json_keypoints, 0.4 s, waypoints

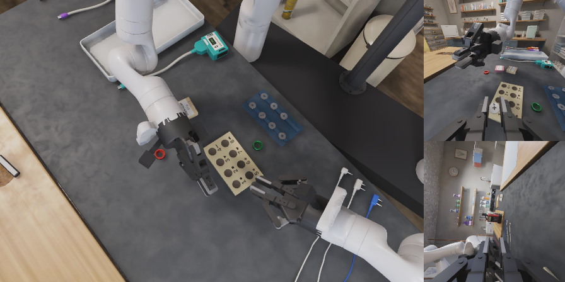R 542 -132 141, 34 93 -13, 9 -17 -98, 15. L 464 -33 99, 7 -94 -34, -100 -7 -2, 18. Camera 695 -47 819, -32 -18 -93, -61 79 6
{"right": {"points": [500.5, -243.8, 157.3, 540.4, -129.3, 158.4, 543.4, -135.4, 124.0]}, "left": {"points": [455.4, 79.7, 140.3, 445.6, -34.0, 98.7, 483.1, -31.2, 99.3]}}

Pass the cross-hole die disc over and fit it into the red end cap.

{"right": {"points": [496.8, -237.1, 154.7, 536.7, -122.5, 155.8, 539.7, -128.6, 121.4]}, "left": {"points": [462.9, 58.2, 163.9, 485.2, -55.6, 129.4, 514.2, -45.8, 129.6]}}
